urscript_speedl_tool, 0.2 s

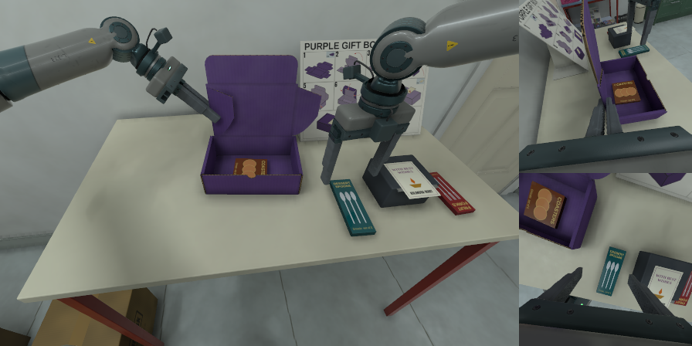R 204 370 371, 0 100 1, 97 0 22, 108. L -120 334 555, 71 70 -2, -3 1 -100, 5. Base. Head 10 45. Camera 476, 0 71 71, 100 0 0

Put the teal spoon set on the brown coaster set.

speedl(in_tool([-0.033, 0.045, 0.127, 0.01, -0.02, 0.31]), a=5) # right
rq_move(39) # right
speedl(in_tool([0.000, 0.000, 0.000, 0.00, 0.00, 0.00]), a=5) # left
rq_move(247) # left
set_base([0.000, 0.000, 0.00])
set_head([0.00, 0.00])
